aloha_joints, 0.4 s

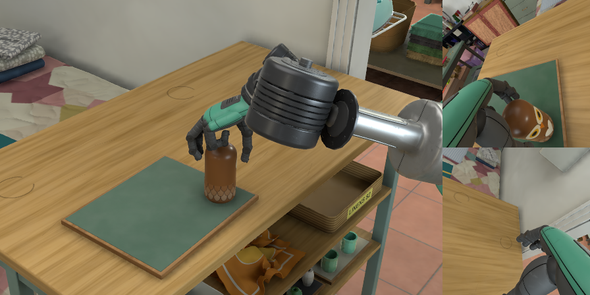R joints 115 9 -70 65 -114 96 -129, 594 15 355, 0 0 -100, 100 0 0, 96, tips 15 -12 123, 21 106 124, 4 106 125, -13 107 122, -28 104 102. L joints -17 113 17 120 66 -78 103, 464 407 110, 0 1 -100, -55 -84 -1, 72, tips 15 -4 124, 24 -92 125, 6 -92 125, -10 -40 60, -22 -40 54. Torso joints 240. Camera -470 880 753, 77 -39 -52, -44 -90 3
[-0.298, 1.965, 0.305, 2.093, 1.149, -1.366, 1.790, 0.75, 0.015, -0.004, 0.124, 0.024, -0.092, 0.125, 0.006, -0.092, 0.125, -0.010, -0.040, 0.060, -0.022, -0.040, 0.054, 2.011, 0.156, -1.229, 1.133, -1.992, 1.677, -2.244, 1.00, 0.015, -0.012, 0.123, 0.021, 0.106, 0.124, 0.004, 0.106, 0.125, -0.013, 0.107, 0.122, -0.028, 0.104, 0.102, 0.240]

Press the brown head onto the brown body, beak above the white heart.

[-0.179, 1.939, 0.313, 2.094, 1.209, -1.432, 1.682, 0.79, 0.015, -0.002, 0.124, 0.024, -0.093, 0.125, 0.006, -0.093, 0.125, -0.010, -0.040, 0.064, -0.021, -0.039, 0.059, 2.011, 0.157, -1.229, 1.135, -1.992, 1.678, -2.243, 1.00, 0.015, -0.012, 0.123, 0.021, 0.106, 0.124, 0.004, 0.106, 0.125, -0.013, 0.107, 0.122, -0.028, 0.104, 0.102, 0.240]
